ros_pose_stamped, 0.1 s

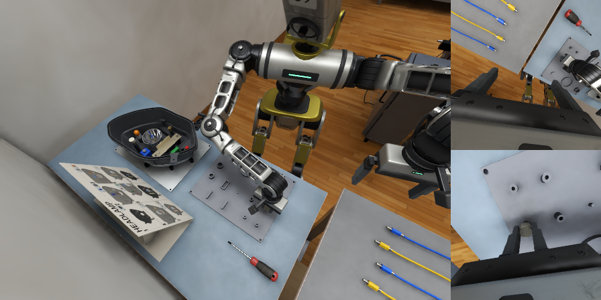R 467 1 31, 0 0 -100, -34 -94 1, 23. L 459 240 366, 0 0 -100, 0 -100 0, 110. Base. Camera 763 -15 836, -52 -23 -82, -32 94 -7
right_pose: {position: {x: 0.4667, y: 0.0012, z: 0.0310}, orientation: {x: 0.985, y: -0.174, z: -0.002, w: 0.002}}
right_gripper: {position: 0.0235}
left_pose: {position: {x: 0.4592, y: 0.2397, z: 0.3659}, orientation: {x: 1.000, y: 0.000, z: 0.000, w: 0.000}}
left_gripper: {position: 0.1100}
base: {forward: 0.0000, left: 0.0000, turn_left: 0.000}

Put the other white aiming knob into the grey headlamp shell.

right_pose: {position: {x: 0.4667, y: 0.0012, z: 0.0370}, orientation: {x: 0.985, y: -0.174, z: -0.002, w: 0.002}}
right_gripper: {position: 0.0003}
left_pose: {position: {x: 0.4591, y: 0.2395, z: 0.3661}, orientation: {x: 1.000, y: 0.000, z: 0.000, w: 0.000}}
